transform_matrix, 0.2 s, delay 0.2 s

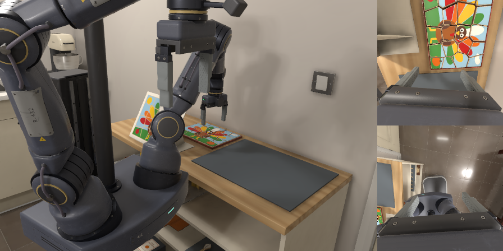R 354 -129 453, 0 0 -100, 0 -100 0, 110. L 21 605 122, 0 0 -100, 39 92 0, 106. Base. Camera 644 -570 587, -51 79 -35, 84 55 2
right matrix: 1.000 -0.001 -0.002 0.354 -0.001 -1.000 -0.001 -0.129 -0.002 0.001 -1.000 0.453; gripper: 0.110
left matrix: -0.920 0.392 -0.003 0.021 0.392 0.920 0.000 0.605 0.003 -0.002 -1.000 0.122; gripper: 0.106
base: 0.000 0.000 0.000

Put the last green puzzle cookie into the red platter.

right matrix: 1.000 0.000 -0.001 0.354 0.000 -1.000 0.000 -0.129 -0.001 0.000 -1.000 0.453
left matrix: -0.920 0.391 -0.004 -0.001 0.391 0.920 -0.002 0.636 0.003 -0.004 -1.000 0.199; gripper: 0.110
